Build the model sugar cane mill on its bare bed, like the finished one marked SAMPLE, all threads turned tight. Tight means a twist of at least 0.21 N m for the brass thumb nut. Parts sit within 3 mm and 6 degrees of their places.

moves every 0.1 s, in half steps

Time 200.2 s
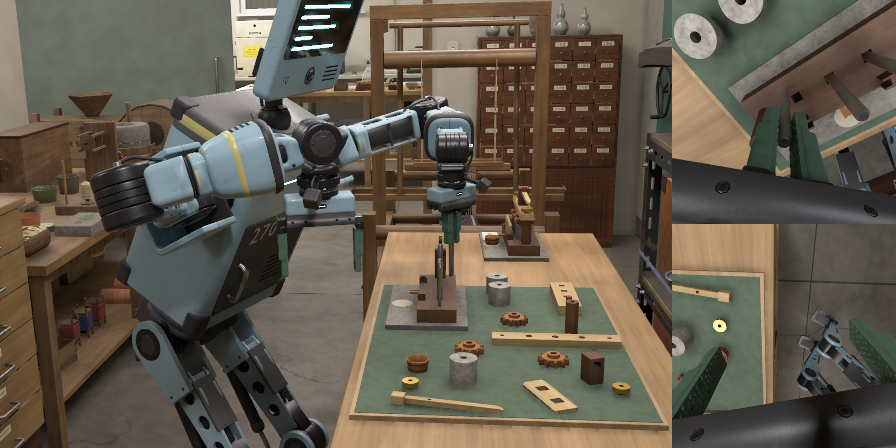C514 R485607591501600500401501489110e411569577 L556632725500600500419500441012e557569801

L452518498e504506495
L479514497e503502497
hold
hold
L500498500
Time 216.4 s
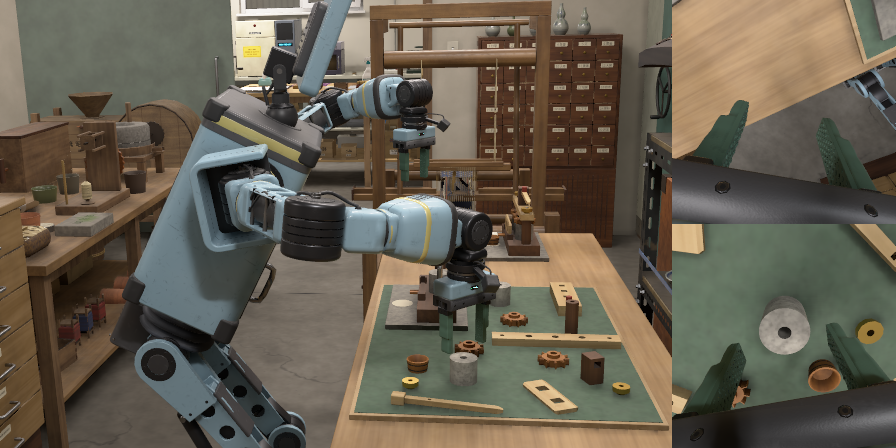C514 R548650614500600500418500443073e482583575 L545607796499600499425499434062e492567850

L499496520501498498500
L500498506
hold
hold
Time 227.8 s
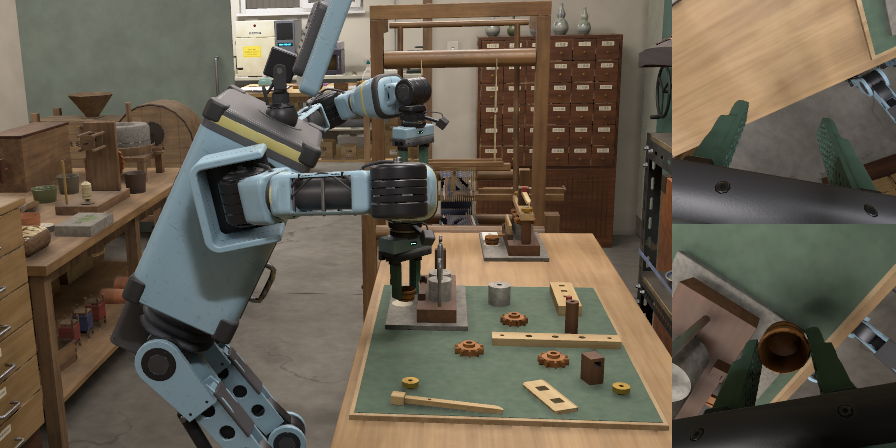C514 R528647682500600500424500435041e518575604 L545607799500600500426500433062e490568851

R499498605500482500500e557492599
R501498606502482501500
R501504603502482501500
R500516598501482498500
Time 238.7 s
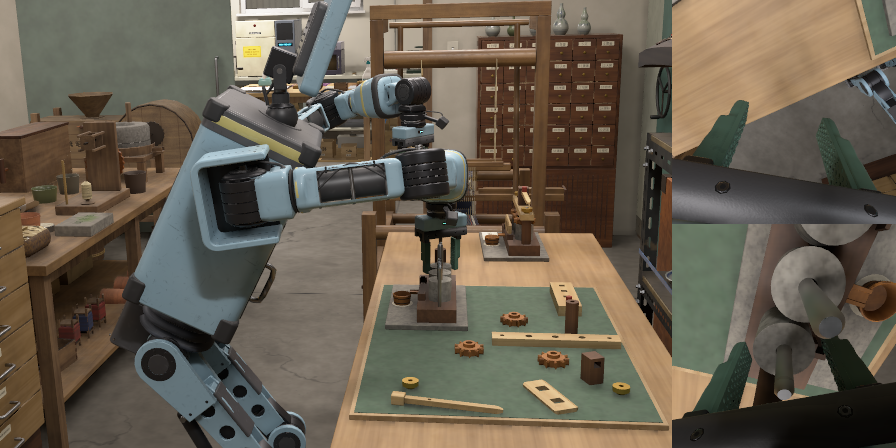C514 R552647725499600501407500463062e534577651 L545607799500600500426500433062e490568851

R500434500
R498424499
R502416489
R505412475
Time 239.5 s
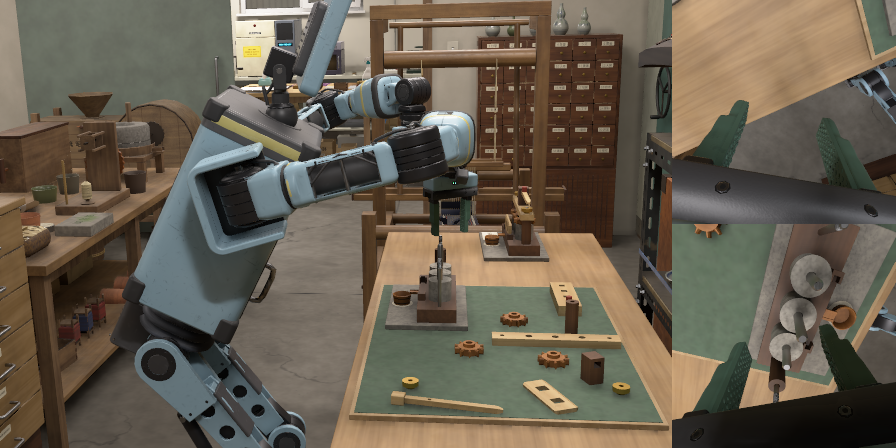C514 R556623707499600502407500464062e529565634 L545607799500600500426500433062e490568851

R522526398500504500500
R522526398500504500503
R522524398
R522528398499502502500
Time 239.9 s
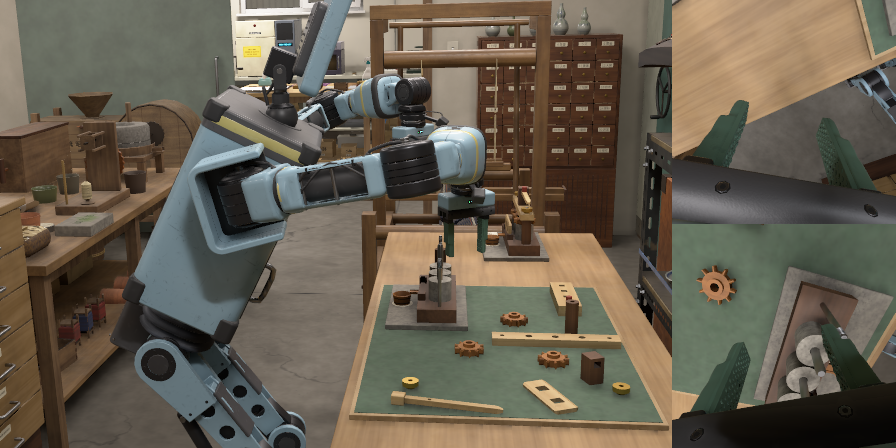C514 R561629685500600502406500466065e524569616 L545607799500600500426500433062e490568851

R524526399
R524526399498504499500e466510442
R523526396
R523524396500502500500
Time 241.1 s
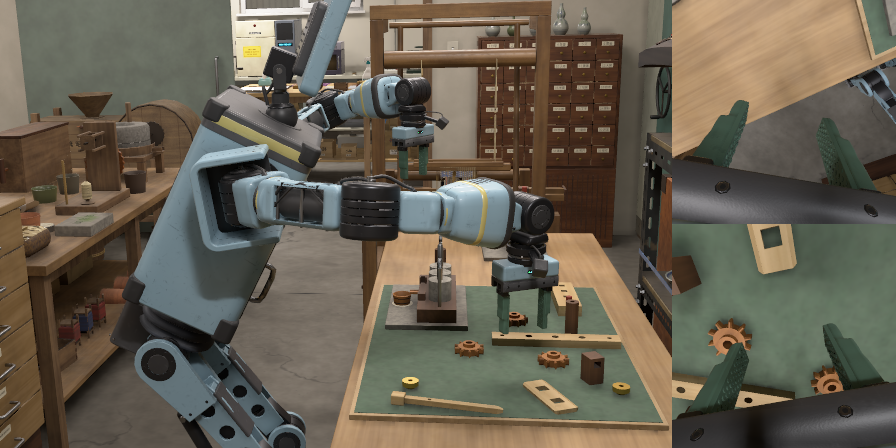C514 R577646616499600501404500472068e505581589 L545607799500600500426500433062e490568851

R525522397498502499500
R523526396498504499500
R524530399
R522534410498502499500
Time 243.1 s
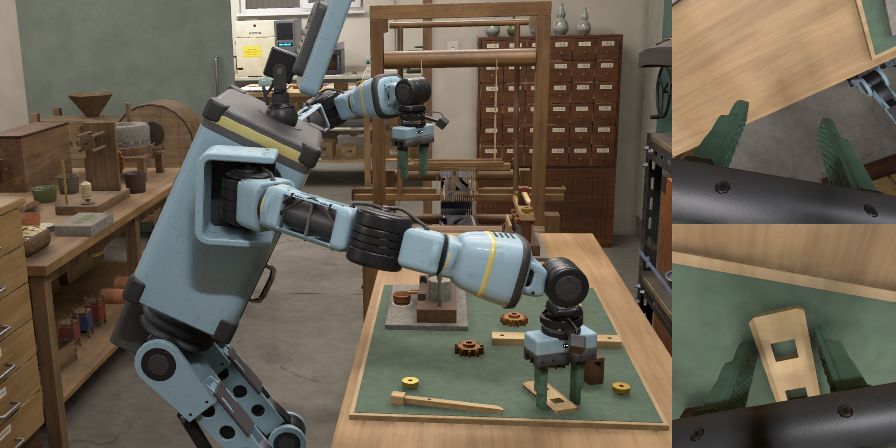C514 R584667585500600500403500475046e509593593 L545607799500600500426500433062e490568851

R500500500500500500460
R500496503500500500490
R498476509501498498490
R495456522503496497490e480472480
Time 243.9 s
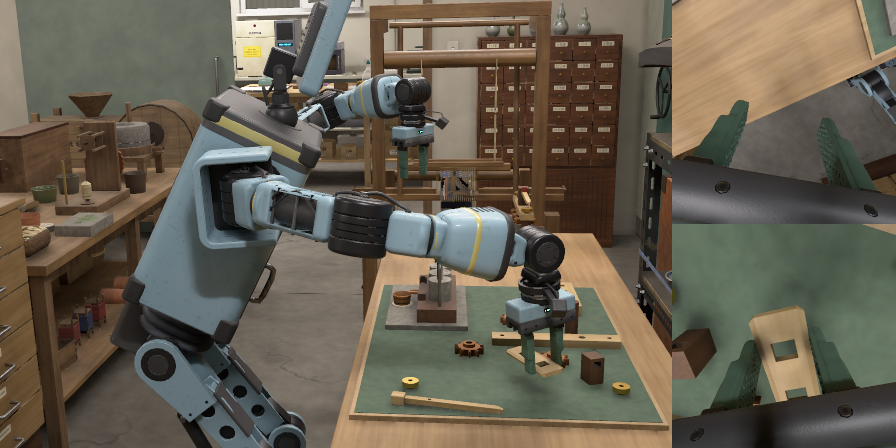C514 R580655602510599503407511465043e500585585 L545607799500600500426500433062e490568851

R480458594509484484500
R480458596509482484500
R479458598510482485500
R479460595509482487500
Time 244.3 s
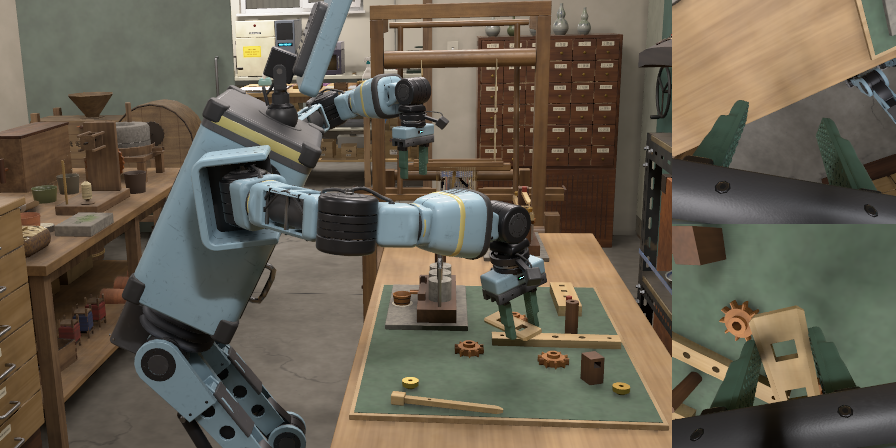C514 R576646623521597512414524455043e495583582 L545607799500600500426500433062e490568851

R480458596509482487500e500488500
R480458596510482485500e503484503 L500500497499500502497e501496498
R477456597510482485500e506486505 L501498480496498505500e512490492
R479456598512484486500e511488509 L501494456492496509496e526484482
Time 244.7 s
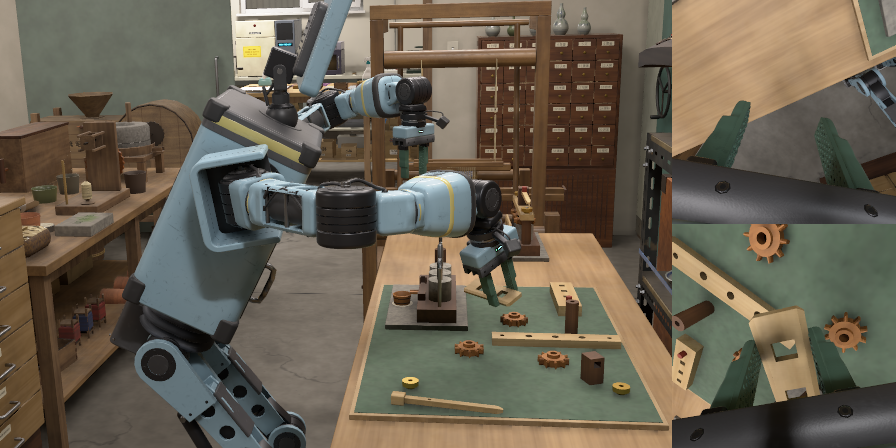C514 R571636644530593522425537446043e496580582 L545606797499600498426498433059e491567850

R479462598512484486500e516492512 L502496428486492517500e540480471
R479458595512482486500e516492512 L503490405480490520495
R479456595513482488500e521490515 L503488395476488522500
R477456597513482488500e527486523 L502488391476488522495
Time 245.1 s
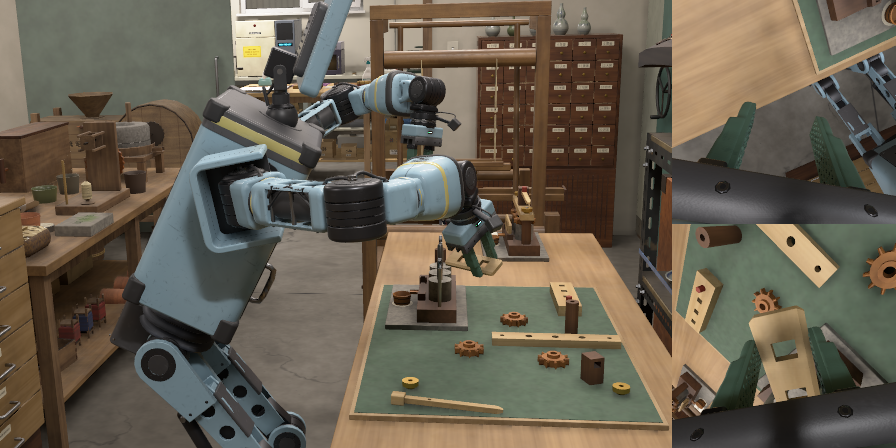C514 R566627666536587534436549441043e500578585 L545604778485598484433478429050e502563842

R479456598513482488500e529486525 L503488392476488522500
R479454598513482488500e530486526 L503486389475488520495
R476458595515484489500e534488534 L505488390475488520500
R476456595515484489500e532488533 L505488390473488519495
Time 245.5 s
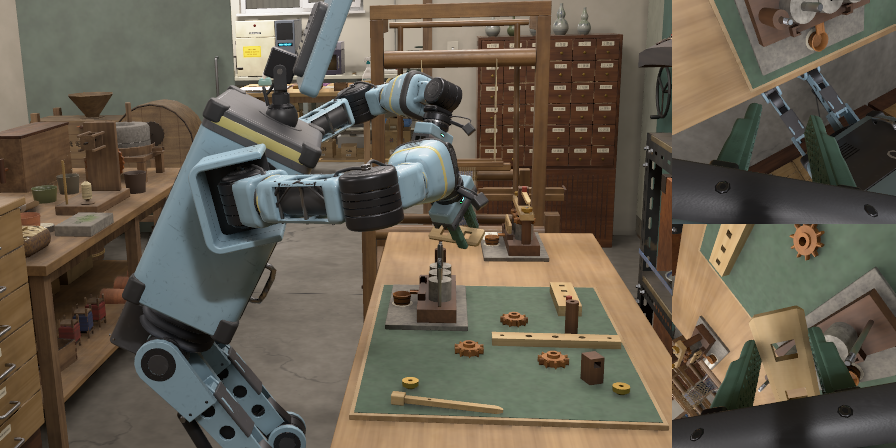C514 R561617687538579547449561439043e507575591 L546601754472590466445455429040e513562832

R477456594515482489500e536486538 L506486389472488518500
R478460590513484490500 L506486392473488519496
R484472565511488494500 L506486405474488518500
R489482541507492495500 L504488419478490513500
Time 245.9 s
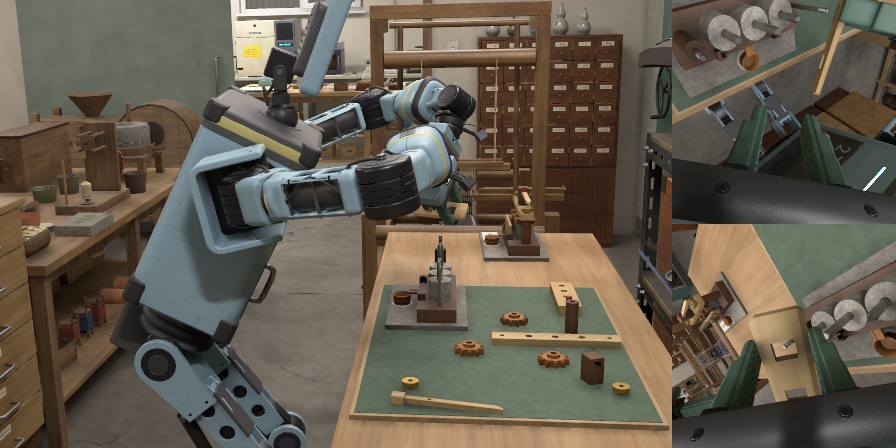C514 R556608706537572559461570440043e514572599 L547598731464576446459435436031e522565822

R495490522 L504492446485494508500
R495492515503498500500 L502496470492496503500
Le501494496
hold
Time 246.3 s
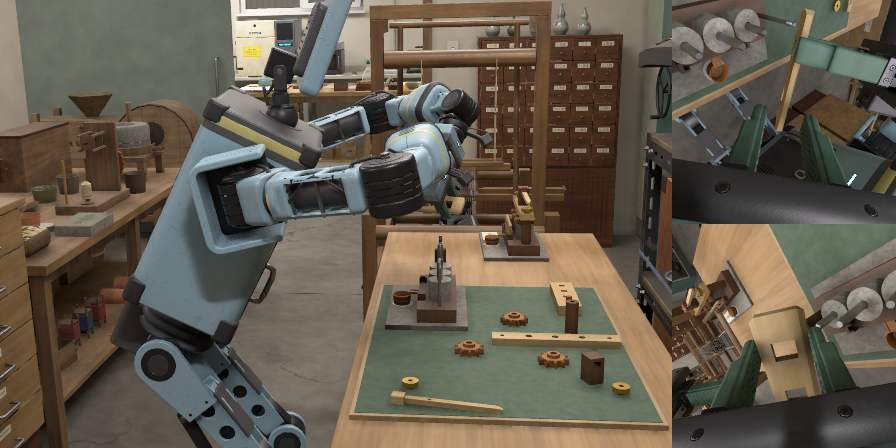C514 R555607709536570561463571440043e515572601 L547597723463571440464429439031e524567819

hold
hold
hold
hold
L494512489
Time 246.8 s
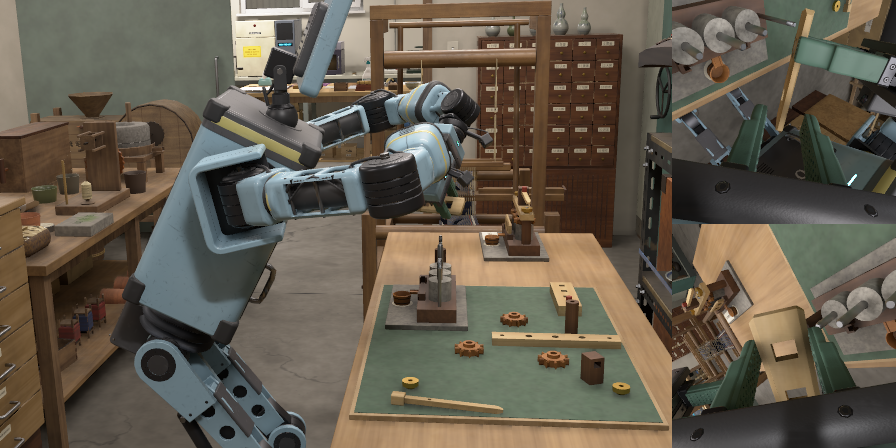C514 R555607709536570561463571440043e515572601 L547597723463571440464429439031e524566819

L488522477499500502500
L485526474
L487526475
L489522482
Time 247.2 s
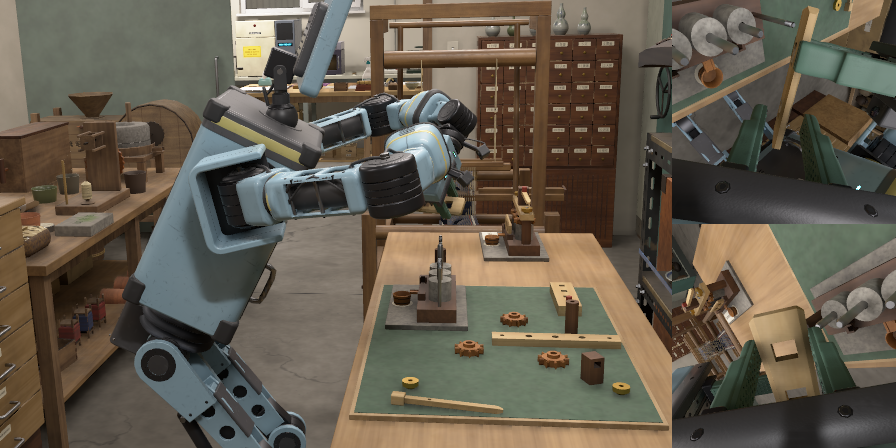C514 R555607709536570561463571440043e515572601 L544603717462570439464429440031e526569817

L492516488
L495508493
hold
hold
L500498500498500499469
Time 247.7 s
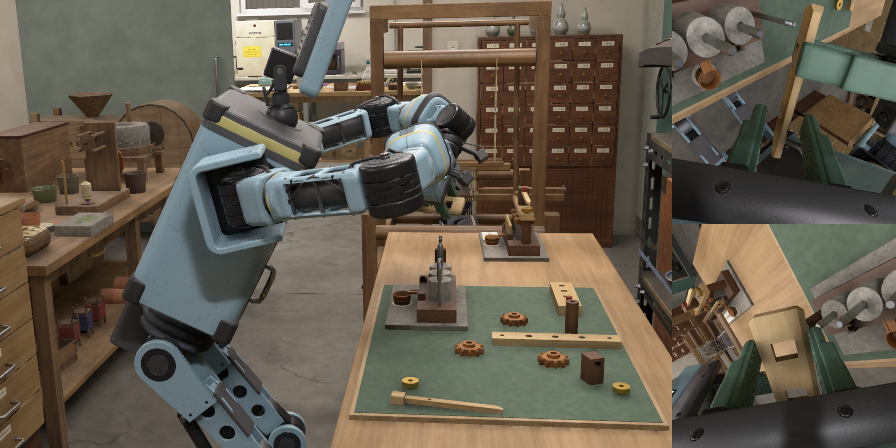C514 R555607709536570561463571440043e515572601 L543604716462570439464429440031e526569816

hold
L500500500
hold
hold
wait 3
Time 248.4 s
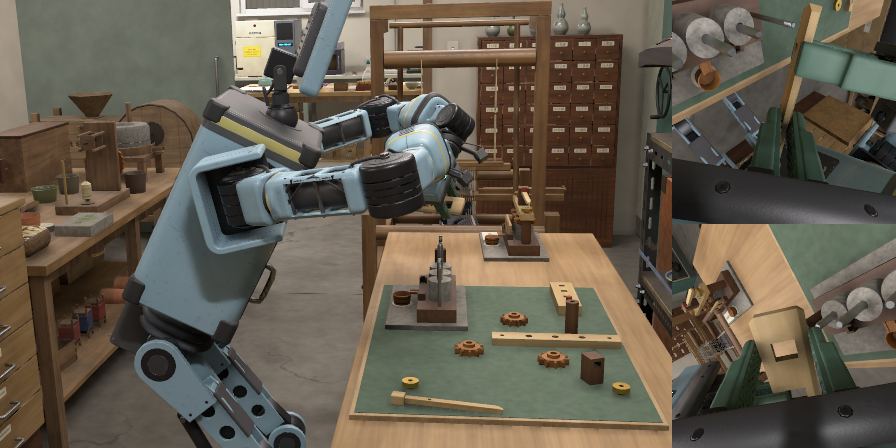C514 R555607709536570561463571440043e515572601 L543604716463570439464429440008e526570817

R500500500500500500517
hold
hold
hold
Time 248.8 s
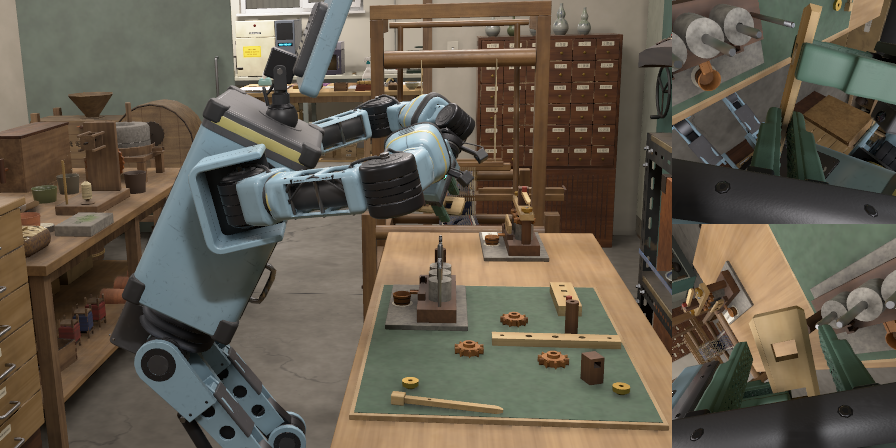C514 R555607709537570561463571440060e515572601 L543604716463570439464429440008e526570817

R495490493
R487474478
R478462455497500500500
R472458431495500503500
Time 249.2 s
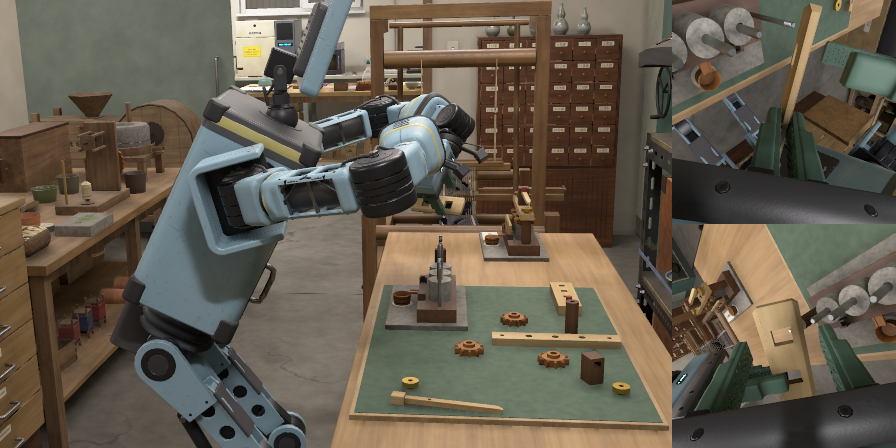C514 R552600702536571560463570439060e511571597 L543604716463570439464428440008e526570817

R472468413488498508500e444486449
R478492400478498513500e447488457
R484510393472500518500e455496464 L500502500503502500500
R488516392470500519500e459498470 L499506502504506498500
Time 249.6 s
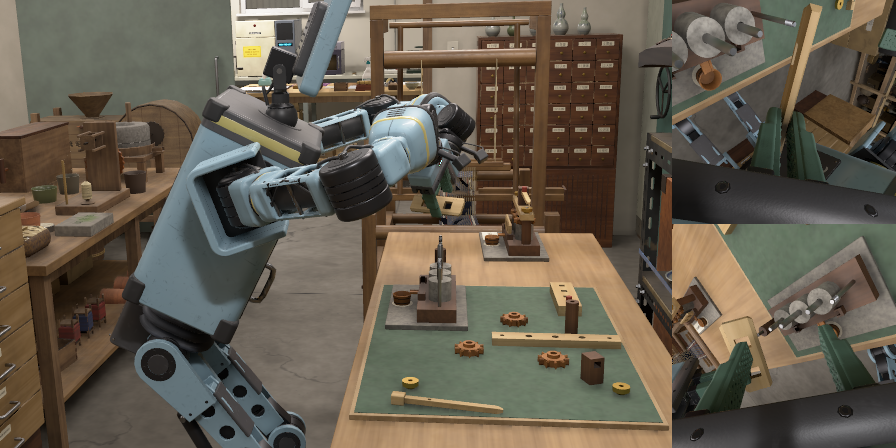C514 R548599680528583547456555429060e500569587 L543605716462571440463429440008e526569816

R489516390472500518500 L497508503508514494500
R487518389472500518500 L496514505512522492500
R487516389470500519500 L495516503515526489500
R487516389470500519500 L495520503515528486500e512484465
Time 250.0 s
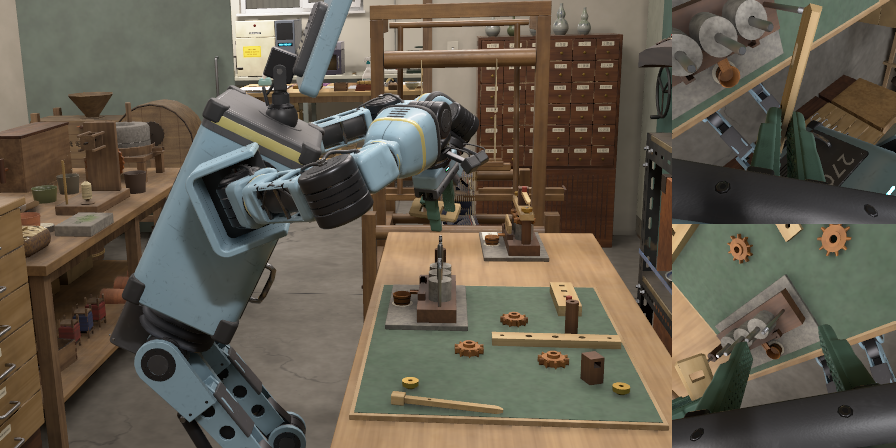C514 R545603656516594528451533419060e492570581 L542608717459578454448438441008e528568811

R486516390470500516500 L495520506515530486500e509484468
R487514389470500516500 L496520505515530486500e509488468
R488514395472500518500 L496520505513530485500e509490468
R490512404474500515500 L497518503512530484500e506488471
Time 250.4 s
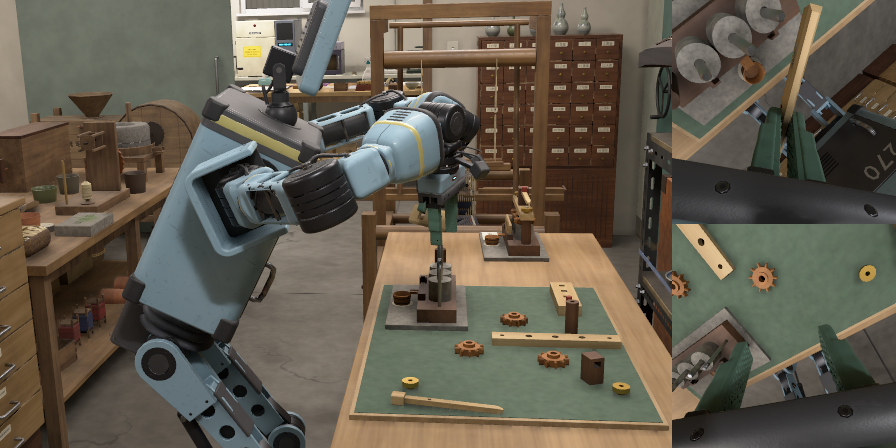C514 R542605633505600508448510415060e485571578 L541612718459587472429451450008e530565804

R493510428480500511500 L497520503510530482500
R496506459488500508500 L498520506510530482500
R497502482493500505500 L498518506510530482500
L497518503508530481500
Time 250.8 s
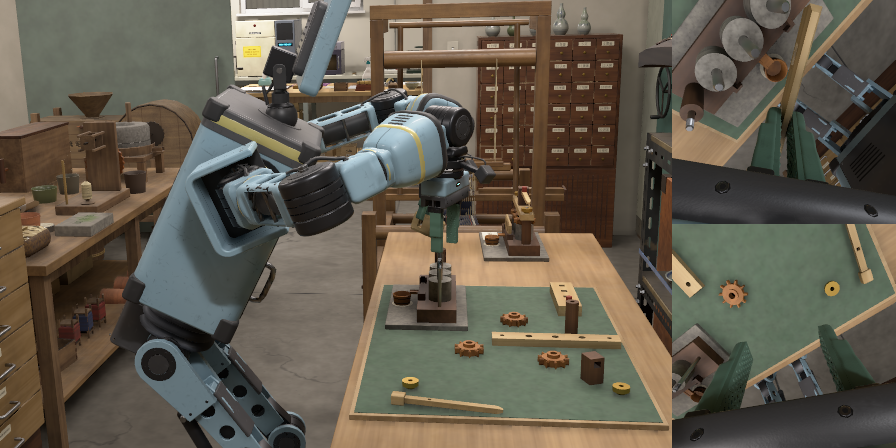C514 R541606625499600500448500415060e484572577 L541617719467594487413465465008e532563799

R501500498 L499518502507530480500
L500518503506530481500e499486486
L500518503504530480500
R500500500 L500516500503530479500
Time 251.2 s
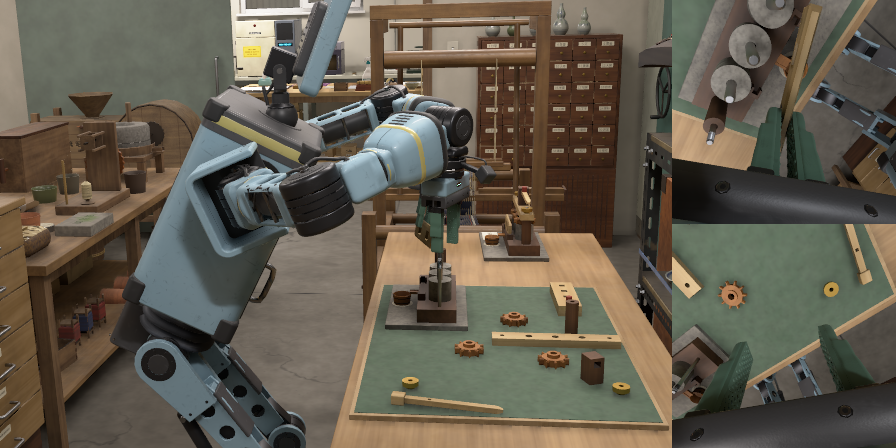C514 R541606625499600500448500415060e484572577 L541621719480598497403480486008e532561796

L500516500501530480500
L500518500501530480500
L501520498500530482500
L501524498499528483500
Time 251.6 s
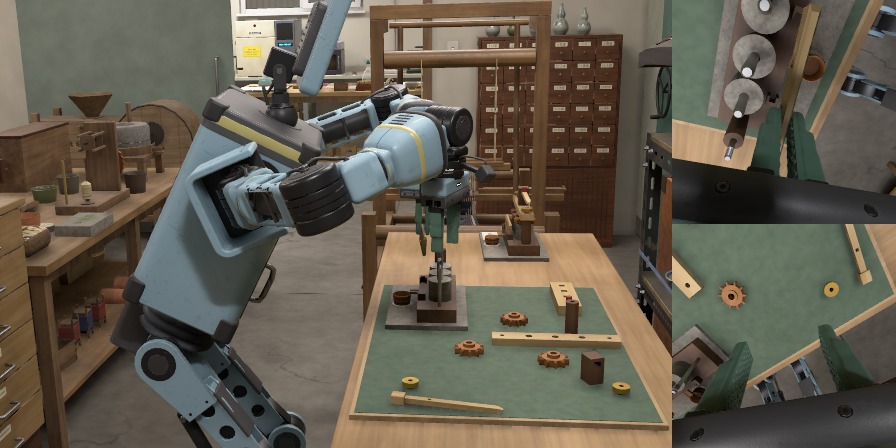C514 R541606625500600500448500415060e484572577 L541625719494600500401495508008e532561795

L500546500499520486500
L500576500e510530495
L500582500e511534494
L500562500e509532492
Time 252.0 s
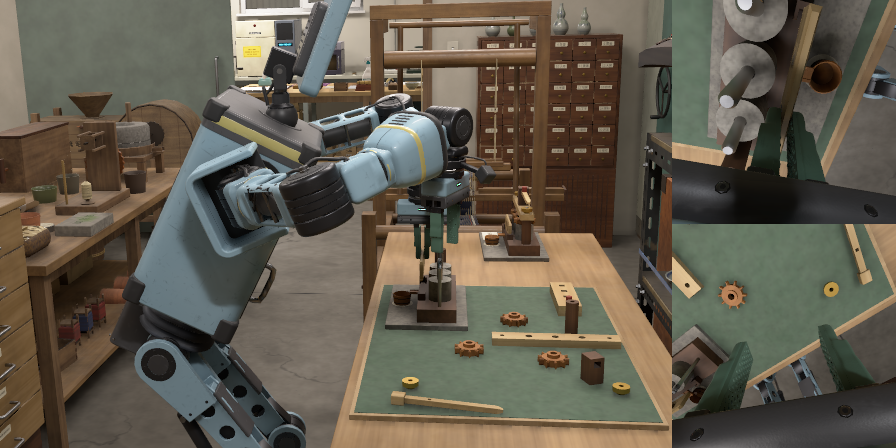C514 R541606625500600500448500415060e484572577 L541640719499600500401499515008e533566794

L500536500e505518497
L500516500
hold
hold
hold
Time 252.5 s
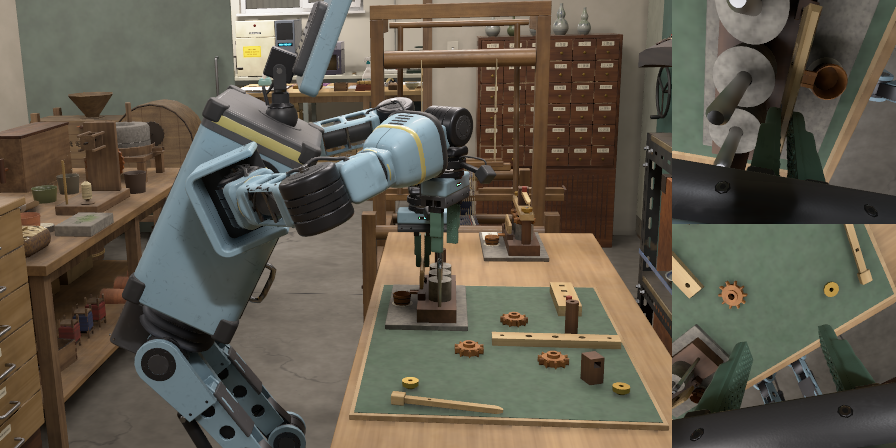C514 R541606625500600500448500415060e484572577 L541643719499600500401499514008e534569793

L499504502
L500510503500502500500
L500514503
L500516500
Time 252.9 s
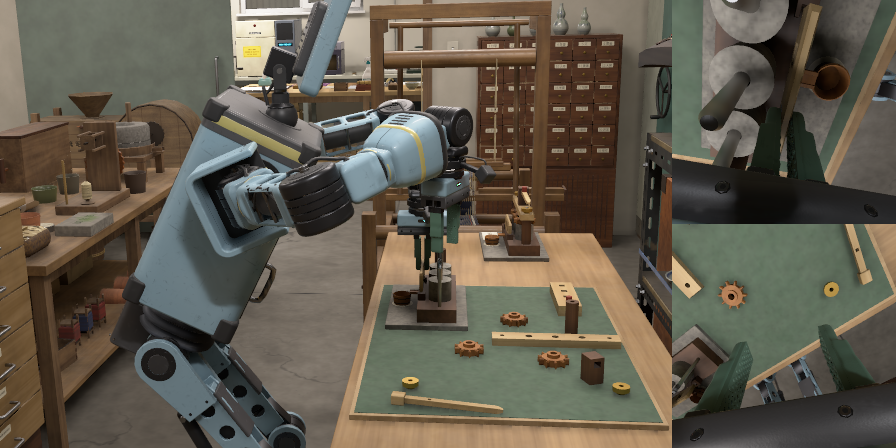C514 R541607625499600500448500415060e484572577 L541645720499600500401499515008e534570794

L500520500
L500520500
L500512500
hold
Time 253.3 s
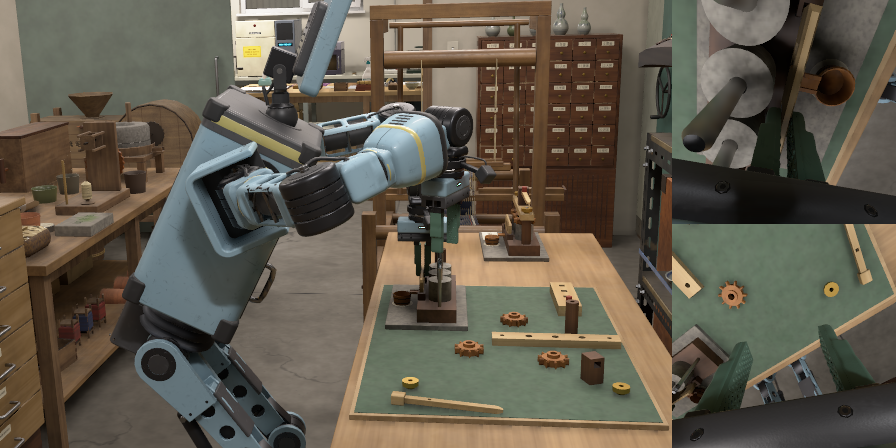C514 R541607625499600500448500415060e484572577 L541649720499600500401499515008e535572793

hold
R505516507500502500500 L500502500502500501510
R511536515500502500497 L500496500502500501506
R518556526500504500500 L500474500500500500500
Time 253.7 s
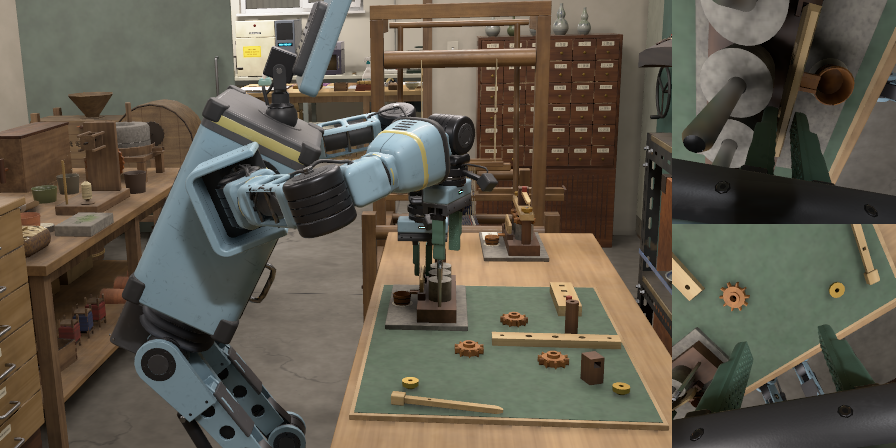C514 R543612627500600500447500415057e485573577 L541648720498600500401498515014e535572793

R522572532500506500495e523510510 L500448506
R524580536500506500500e528512514 L501434527500492500500e485458529
R524582536501506498500e532518515 L503430552500482500500e476456553
R526584538500504497500e535520517 L504440575500474500500e468466578
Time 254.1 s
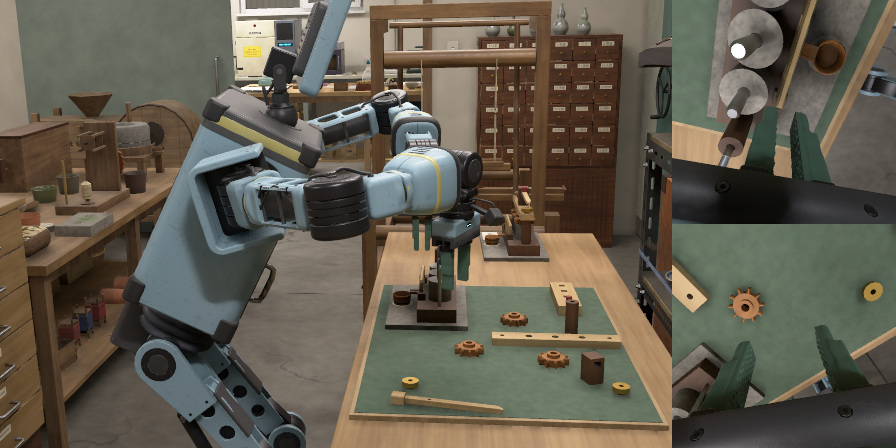C514 R548630635500600501443500418055e492576580 L541634727499600500400499506014e531564800

R526584538498504499496 L505456592500470500500e461476585
R526582538500506500500 L506464597500470500500
R525580535501506498500 L503464598500470500500
R522576532501506498500 L503464598502470501500
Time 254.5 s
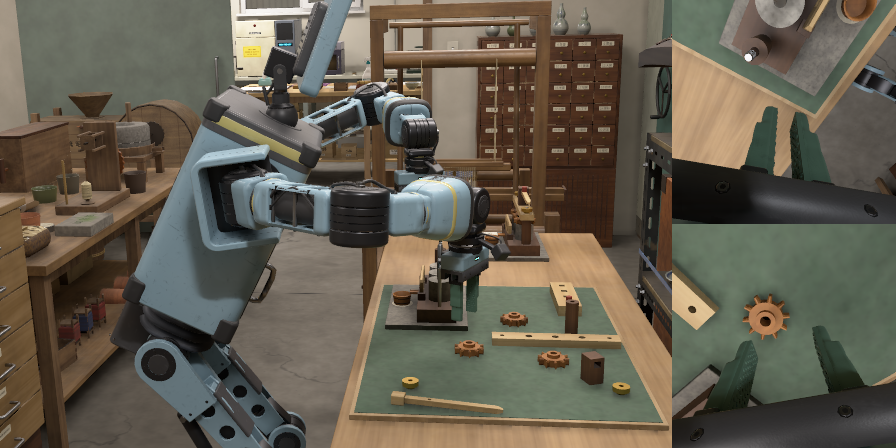C514 R553648643500600500440500420051e501581586 L542625749499600499401499483014e522561820

R519564530 L506464597502470501500e443494575
R514542520500502500500 L506464597500468500500e437496573
R508522509500502500497 L504464596500470500500e438502566
R502510504 L503464598502470501500e438506560
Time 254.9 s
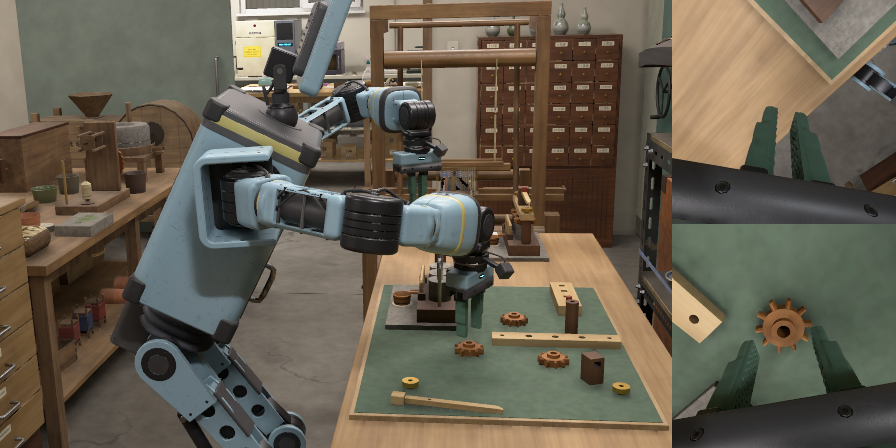C514 R556656647500600501439500421048e506586590 L543617770499600499408499461014e508561836

L503464598503468500500
L504466596503468500500
L506466595500470500500
L504470585500474500500
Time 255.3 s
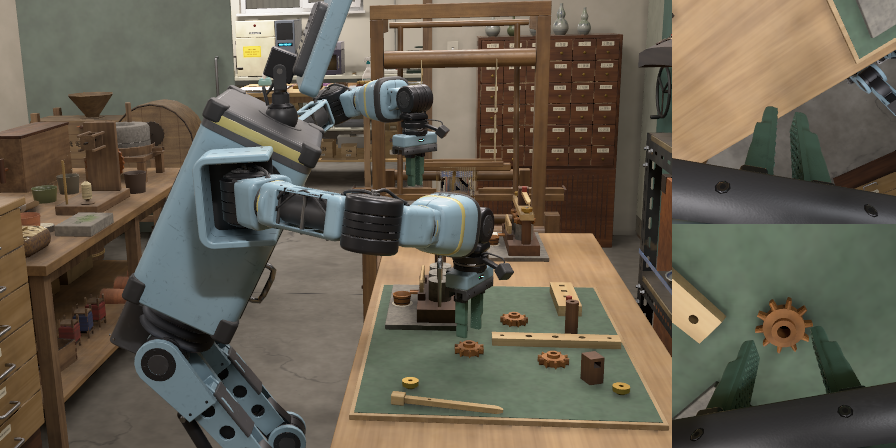C514 R556656647500600501439500421048e506586590 L544610791500600499420499440014e495564847

L502474568502480501500
L502484541502486501500e480502511
L501492520e488496505
L502498507501498498500
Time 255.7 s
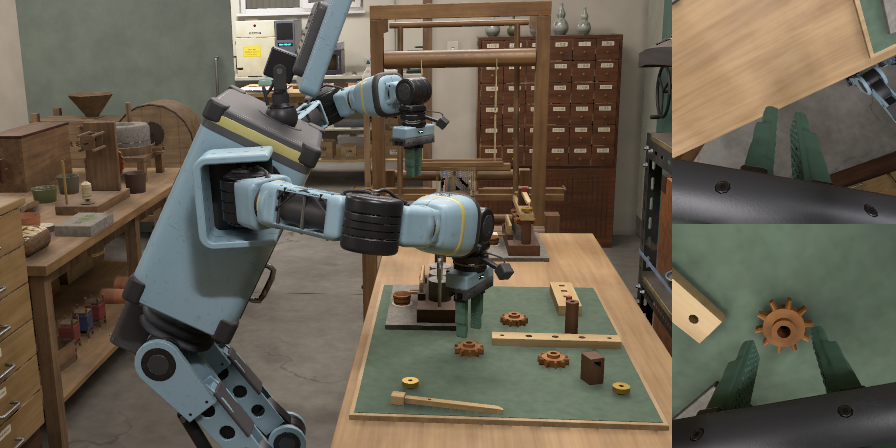C514 R556656647500600501439500421048e506586590 L545607799499600499425499434014e489565851

hold
hold
hold
R501516498498500499500
R501532498
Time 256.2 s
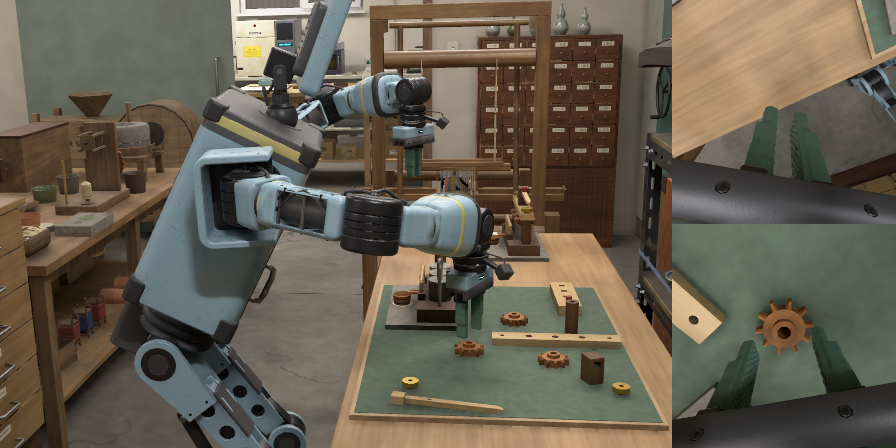C514 R556658647500600500439500421048e506586590 L545607799500600499425500434014e489565851

R500534500
R500524500
R500512500
hold
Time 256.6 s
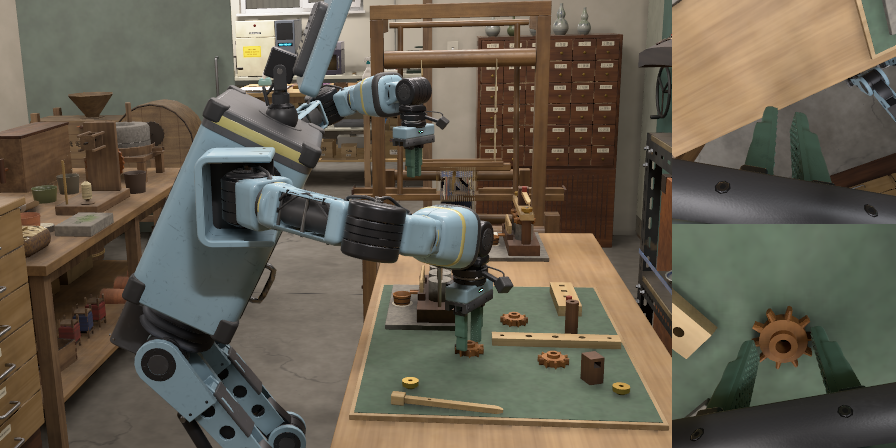C514 R556663647500600500439500421048e507589590 L545607799500600499425500434014e489565851

R500500500
R500500500500500500460
R500500500500500500460
R500500500500500500462
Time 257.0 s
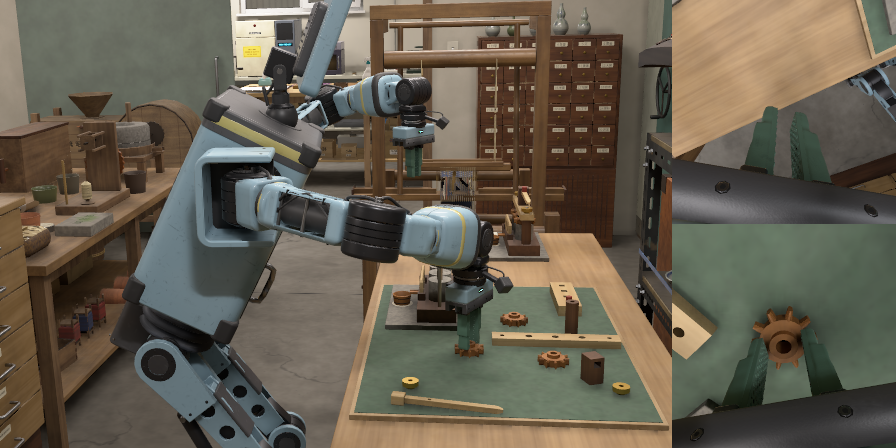C514 R556663647500600500439500421024e507589590 L545607799500600499425500434014e489565851

hold
R500496500
R500478500
R500454500
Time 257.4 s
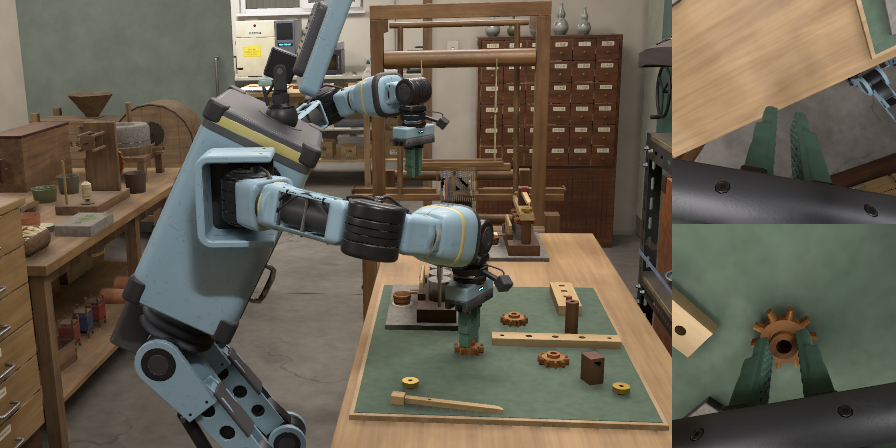C514 R556661647500600500439500421023e506588590 L545607799500600499425500434014e489565851

R500428500e494464495
R500412503e494456495
R498404511e499458502
R495408525e506460511
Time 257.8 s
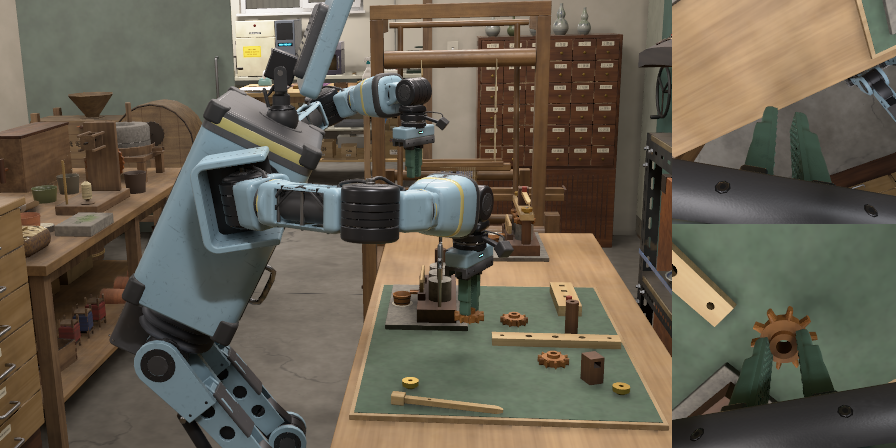C514 R556643648500600500439500421023e505580589 L545607799500600499425499434014e489566851

R494416547500506500500 L500498500
R491436566500514500500
R489454583500518500500
R487466592500518500500
